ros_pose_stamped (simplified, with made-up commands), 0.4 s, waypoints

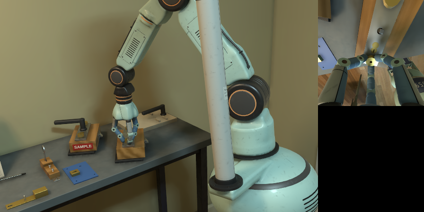R 403 138 81, 1 0 -100, -83 -56 -1, 20, tips 0 -18 147, 16 9 147, -16 9 146. Base. Camera -556 888 654, 68 -65 -35, -71 -70 -6
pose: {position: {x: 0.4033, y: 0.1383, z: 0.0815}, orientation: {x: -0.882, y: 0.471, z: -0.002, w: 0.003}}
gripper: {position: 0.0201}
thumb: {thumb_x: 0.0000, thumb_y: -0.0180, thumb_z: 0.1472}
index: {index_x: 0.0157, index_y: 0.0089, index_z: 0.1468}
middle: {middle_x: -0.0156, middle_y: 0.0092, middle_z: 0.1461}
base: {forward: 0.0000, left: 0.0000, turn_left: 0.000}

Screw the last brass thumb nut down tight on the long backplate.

pose: {position: {x: 0.4031, y: 0.1382, z: 0.0854}, orientation: {x: -0.898, y: 0.439, z: 0.002, w: 0.002}}
gripper: {position: 0.0073}
thumb: {thumb_x: 0.0000, thumb_y: -0.0191, thumb_z: 0.1472}
index: {index_x: 0.0167, index_y: 0.0100, index_z: 0.1468}
middle: {middle_x: -0.0167, middle_y: 0.0099, middle_z: 0.1461}
base: {forward: -0.0002, left: -0.0001, turn_left: 0.000}
